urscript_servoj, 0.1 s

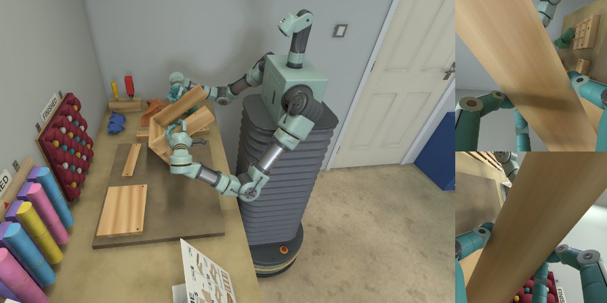R joints 33 29 -4 84 -98 111 114, 500 -169 265, -3 100 -3, 57 4 82, 53, tips 0 -57 146, 7 22 139, -9 22 140. L joints 31 15 -5 93 -109 103 125, 502 52 261, 0 -100 -3, -57 3 -82, 55, tips 0 56 146, 11 -22 141, -11 -22 141. Torso joints 427. Base. Camera 490 1002 900, -16 -76 -63, -99 16 6
servoj([0.5729, 0.5128, -0.0767, 1.4656, -1.7042, 1.9427, 1.9886]) # right
rq_move(160) # right
set_thumb([0.000, -0.057, 0.146]) # right
set_index([0.007, 0.022, 0.139]) # right
set_middle([-0.009, 0.022, 0.140]) # right
servoj([0.5448, 0.2651, -0.0927, 1.6259, -1.8950, 1.7934, 2.1880]) # left
rq_move(156) # left
set_thumb([0.000, 0.056, 0.146]) # left
set_index([0.011, -0.022, 0.141]) # left
set_middle([-0.011, -0.022, 0.141]) # left
set_torso([0.427])
set_base([0.000, 0.000, 0.0000])

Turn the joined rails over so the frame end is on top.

servoj([0.5478, 0.5266, -0.0678, 1.5142, -1.6889, 1.9140, 1.7450]) # right
rq_move(188) # right
set_thumb([0.000, -0.014, 0.136]) # right
set_index([0.008, -0.003, 0.134]) # right
set_middle([-0.006, -0.003, 0.133]) # right
servoj([0.5277, 0.2829, -0.1033, 1.6626, -1.8621, 1.7572, 1.9414]) # left
rq_move(183) # left
set_thumb([0.000, 0.014, 0.135]) # left
set_index([0.001, -0.001, 0.132]) # left
set_middle([-0.002, 0.000, 0.131]) # left
set_base([0.000, 0.000, -0.0005])
